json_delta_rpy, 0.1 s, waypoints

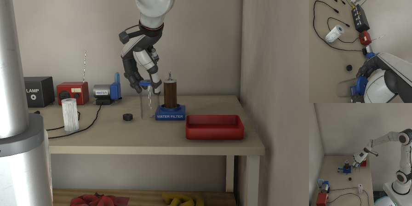R 316 -411 932, 12 -31 -94, 94 34 1, 51, tips 21 31 176, 34 103 178, 9 103 177, -15 60 80, -31 59 73. Camera -600 -132 1131, 92 -30 -25, -32 -95 -4

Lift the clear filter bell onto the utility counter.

{"arm": {"position": {"x": -2.5, "y": 2.6, "z": -15.1}, "rotation": {"roll": 0.0, "pitch": 0.1, "yaw": 1.7}, "grip": 0.27, "thumb": {"thumb_x": 2.3, "thumb_y": 22.9, "thumb_z": -5.1}, "index": {"index_x": -1.4, "index_y": -12.0, "index_z": -2.2}, "middle": {"middle_x": -0.2, "middle_y": -11.2, "middle_z": -3.0}, "ring": {"ring_x": -0.3, "ring_y": 0.4, "ring_z": -0.2}, "little": {"little_x": 0.6, "little_y": -0.1, "little_z": -0.1}}}
